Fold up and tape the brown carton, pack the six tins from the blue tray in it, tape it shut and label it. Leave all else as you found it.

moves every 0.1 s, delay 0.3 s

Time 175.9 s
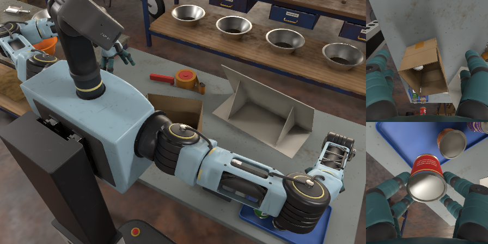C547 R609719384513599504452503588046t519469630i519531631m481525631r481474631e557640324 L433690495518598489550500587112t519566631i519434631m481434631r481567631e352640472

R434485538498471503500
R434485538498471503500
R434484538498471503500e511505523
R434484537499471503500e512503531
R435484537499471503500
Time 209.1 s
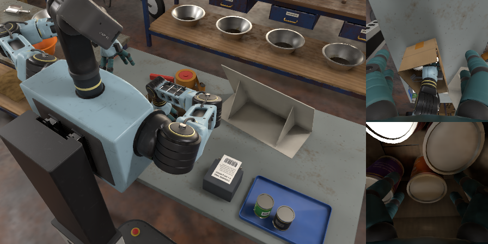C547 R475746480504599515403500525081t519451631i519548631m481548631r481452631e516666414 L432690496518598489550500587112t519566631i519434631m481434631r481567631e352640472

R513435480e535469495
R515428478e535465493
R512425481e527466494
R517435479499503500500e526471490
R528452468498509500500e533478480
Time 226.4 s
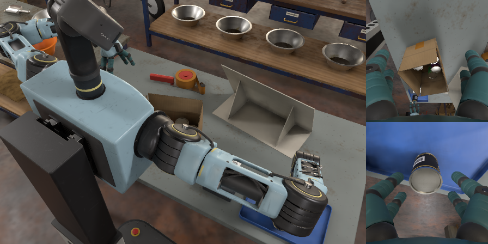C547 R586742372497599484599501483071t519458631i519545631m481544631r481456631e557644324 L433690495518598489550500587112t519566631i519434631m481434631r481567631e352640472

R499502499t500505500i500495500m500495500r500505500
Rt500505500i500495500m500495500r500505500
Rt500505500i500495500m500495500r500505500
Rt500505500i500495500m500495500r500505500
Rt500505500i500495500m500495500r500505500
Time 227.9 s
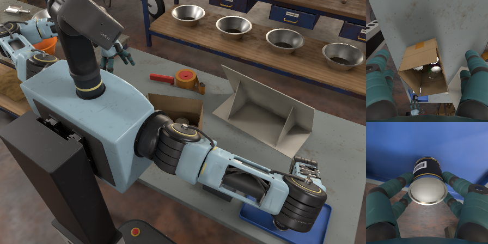C547 R586747371497599484599500483039t519474630i519529631m481532631r481471631e558646327 L433690495518598489550500587112t519566631i519434631m481434631r481567631e352640472

R499469499
R499454500
R497439502
R492433508
R478439519499501500500
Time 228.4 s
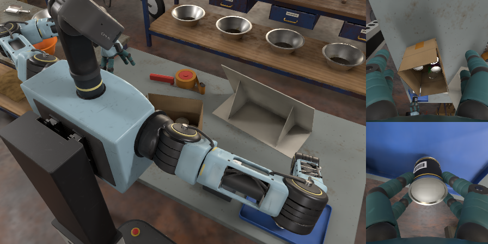C547 R586741372497599485599500483039t519474630i519529631m481532631r481471631e557644325 L433690495518598489550500587112t519566631i519434631m481434631r481567631e352640472

R463450533
R451462543499502501500
R445468549
R442472550
R442473550500501501500
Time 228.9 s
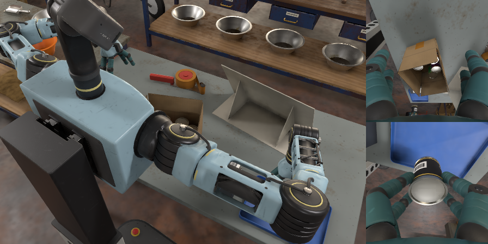C547 R578716379498599484598499482039t519474630i519529631m481532631r481471631e554638319 L433690495518598489550500587112t519566631i519434631m481434631r481567631e352640472

R441473550e518508544
R441474550500501501500e517507553
R442474550500501500500e515505560
R442476549e511505565
R443479549501501500500
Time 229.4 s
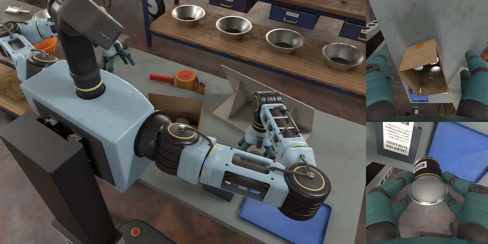C547 R553704401497599484598500481039t519474630i519529631m481532631r481471631e560642331 L433690495518598489550500587112t519566631i519434631m481434631r481567631e352640472

R444483548501501501500
R445488547501502501500
R447493546
R449498545
R450502544501501501500e477503562
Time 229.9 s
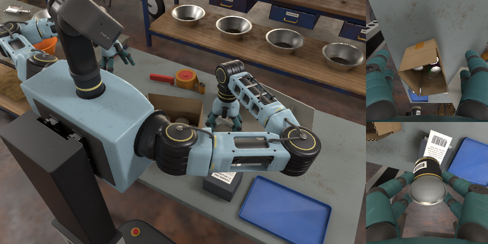C547 R529695422497599484598500479039t519474630i519529631m481532631r481471631e564644359 L432690495518598489550500587112t519566631i519434631m481434631r481567631e352640472

R451505543
R452506542
R453506542501501500500
R455506540
R468505528501501500500
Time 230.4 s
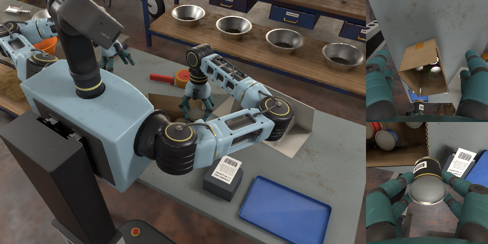C547 R507695441496599484597500477039t519474630i519529631m481532631r481471631e556646386 L432690496518598489550500587112t519566631i519434631m481434631r481567631e352640472

hold
hold
hold
R501499498
R500502499
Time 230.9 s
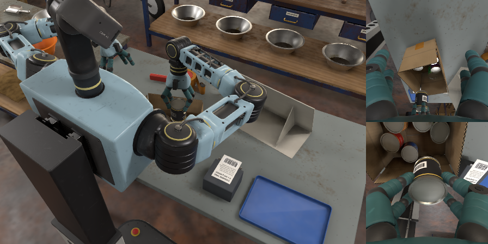C547 R492697454497599483597499476039t519474630i519529631m481532631r481471631e543647403 L432690496518598489550500587112t519566631i519434631m481434631r481567631e352640472

R501519498
R503538496
R506552492e503520491
R507555490e503521490
R506556490e500521492
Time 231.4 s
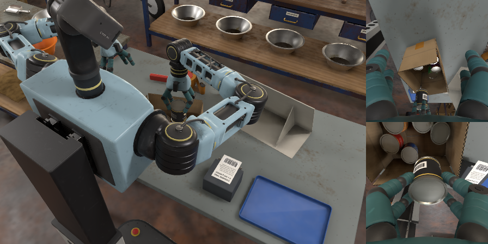C547 R493700454496599484597500476039t519474630i519529631m481532631r481471631e543648403 L432690496518598489550500587112t519566631i519434631m481434631r481567631e352640472

R503556493
R501556496501501500500
R500555498
R500548498
R500539498
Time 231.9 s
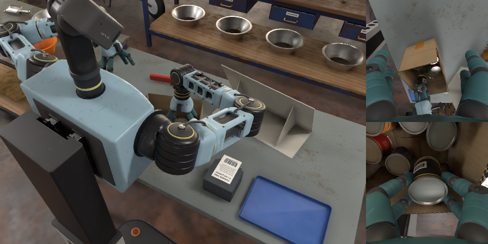C547 R495725451496599484597500476039t519474630i519529631m481532631r481471631e543658400 L432690495518598489550500587112t519566631i519434631m481434631r481567631e352640472

R500529498
R500522498
R500513499
R501506499
Rt499522493i501463484m501462485r501536485
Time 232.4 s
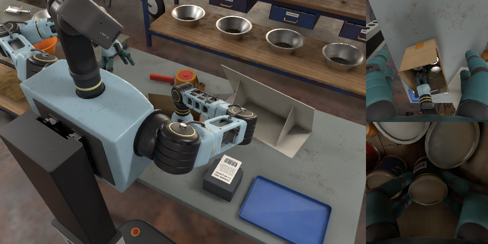C547 R495744451496599484597500475039t519474630i519529631m481532631r481471631e539667399 L432690496518598489550500587112t519566631i519434631m481434631r481567631e352640472

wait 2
Rt500511497i501480494m501479495r501519495
Rt500501500i500501500m500501500r500501500
Rt500498500i500502500m500502500r500498500
Rt500496500i500504500m500504500r500496500
Rt500492500i500505500m500505500r500494500
Rt499492500i500506500m500506500r500494500
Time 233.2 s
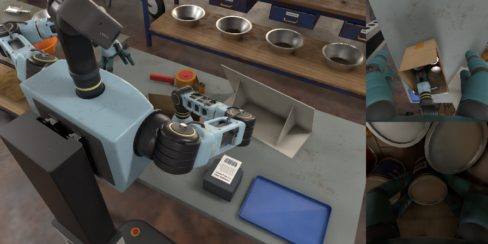C547 R495746451496599485597500475041t519473630i519530631m481532631r481470631e538668399 L432690495518598489550500587112t519566631i519434631m481434631r481567631e352640472

Rt499494501i500503500m500502500r500496500
Rt500498501m500499500r500499500
R500496499
R500489499e503493503
R499476501e505487504
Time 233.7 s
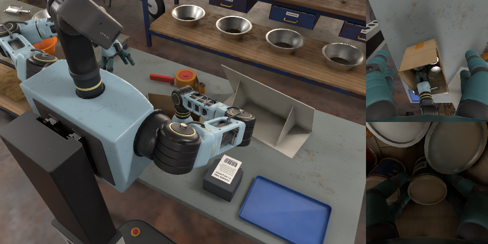C547 R495746451496599485597500475057t518464631i519536631m481538631r481464631e538668399 L432690495518598489550500587112t519566631i519434631m481434631r481567631e352640472

R497460504
R492446509
R487435517
R485431520
R487432518e491469521
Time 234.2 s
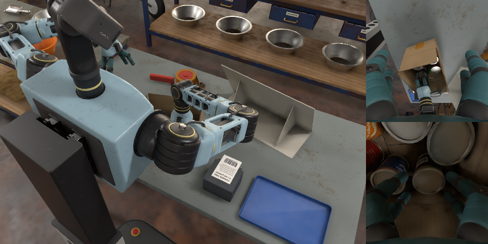C547 R494737452496599485597500475056t519464631i519536631m481537631r481464631e540665400 L432690496518598489550500587112t519566631i519434631m481434631r481567631e352640472

R491446512e494476514
R496467505e496484509
hold
hold
hold
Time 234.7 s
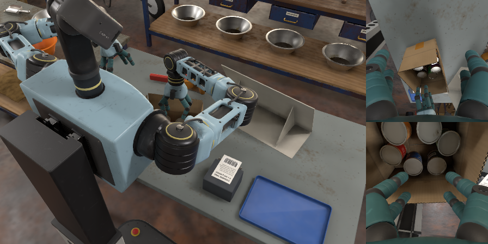C547 R489710460496599485597500475056t519464631i519536631m481537631r481464631e538653406 L432690496518598489550500587112t519566631i519434631m481434631r481567631e352640472

hold
R509494498501485502500t500505500i500495500m500495500r500505500 L504497500500492502500
R518488496503471504500 L509495500499484504500
R526484495504460505500t500505500i500495500m500495500r500505500 L514493501498478505500
R528483494504458505500t500505500i500495500m500495500r500505500 L515492501498477505500
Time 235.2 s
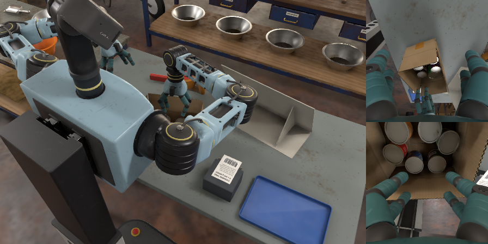C547 R489709460496599485597500476056t519464631i519536631m481537631r481464631e538652407 L432690496518598489550500587112t519566631i519434631m481434631r481567631e352640472

R528483494503457505500t500505500i500495500m500495500r500505500 L514492501498477505500
R526483495503457504500t500505500i500495500m500495500r500505500 L513492500499477505500
R525483495503457504500t500506500i500495500m500495500r500505500e513489488 L513492501499477504500
R526483495503457504500t500506500i500495500m500495500r500505500e514487486 L513492501499477504500
R527483494503457504500t500506500i500495500m500495500r500505500 L514493501499477504500
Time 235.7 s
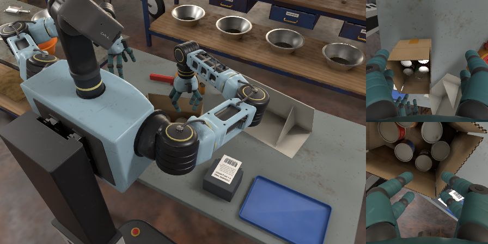C547 R500702458497599488594507534041t519472631i519529631m481529631r481471631e544649402 L438687497514599491520506598112t519566631i519434631m481434631r481567631e357642477

R528483494503457503500t500506500i500495500m500495500r500505500 L514493500499477504500
R527483495503457503500t500506500i500495500m500495500r500505500 L514493501500476504500
R527483495503457503500t500506500i500495500m500495500r500505500 L514492501500476504500
R526483495503457502500t500506500i500495500m500495500r500505500 L513492501500476504500
R527483495503457502500t500506500i500495500m500495500r500505500 L513492501500477504500
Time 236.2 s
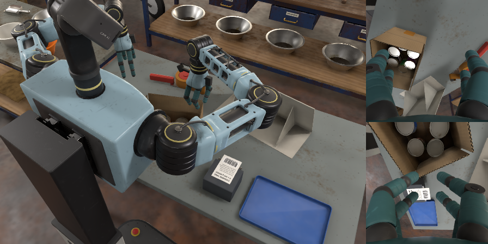C547 R511695457498600491554508584025t519481631i519522631m481523631r481478631e550644396 L443684498510599494485508598112t519566631i519434631m481434631r481567631e364644481

R527483495503457501500t500506500i500495500m500495500r500505500 L513493501500477504500
R527483494502457501500t500506500i500495500m500495500r500505500e508490487 L514493501500477503500
R526483494502457501500t500506500i500495500m500495500r500505500e507489487 L514493500501477503500e518498507
R526483495502457501500i500495500m500495500r500505500 L513493500501477503500e520495507
R526483495503457501500i500495500m500495500r500505500 L513492501501476503500
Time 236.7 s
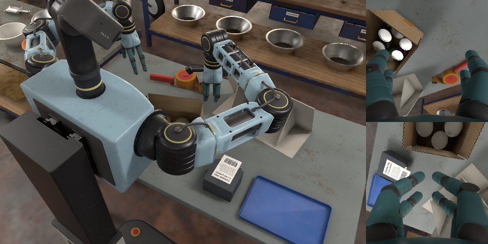C547 R523688456499600495492505600009t519490631i519515631m481516631r481485631e555641389 L449681499506600496450506587112t519566631i519434631m481434631r481567631e372645485

R526483495503457500500i500495500m500495500r500505500 L513492501501476503500
R527483495503457500500i500495500m500495500r500505500 L513492501501476503500
R525484495502459499500i500495500m500495500r500505500 L513493501502478503500
R517489496501471499500t500505498i500494497m500495498r500505498 L509495500501485502500e512494503
R508494497t500512494i500483491m500485492r500516492
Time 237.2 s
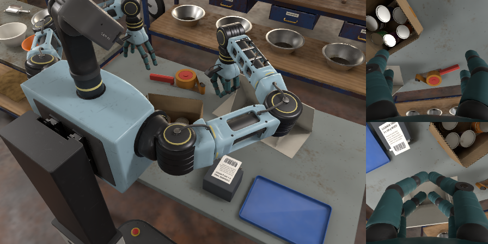C547 R535680454499600499433501575000t519495632i519509632m481509631r481492631e558638383 L455678500502600498423502563112t519566631i519434631m481434631r481567631e380643488

Rt500518490i500475484m500476485r500524485 L500499499
R499499499500499500500t499523485i500466476m500468477r500532476
hold
Ri500467476
Rt500522486r500531477
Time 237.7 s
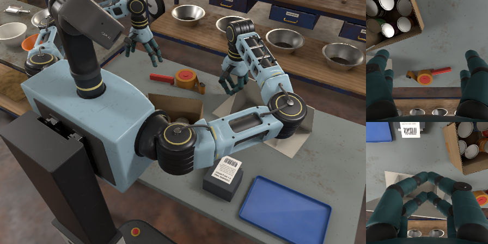C547 R541677453500600500413500550000t519496631i519506631m481505630r481495631e559636380 L458677501499600499413500550112t519566631i519434631m481434631r481567631e385641489

hold
L500499498
L500499498
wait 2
B500499501
B498495510
B494486526
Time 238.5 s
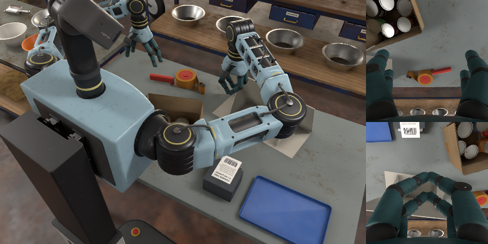C547 R540677453500600500413500549000t519497630i519506631m481505630r481496630e559636380 L458677500499600499413500550112t519566631i519434631m481434631r481567631e385641489

B490475544
B488467557
L502498494501500500500 B487462565
L502499497 B486461567
B487464563
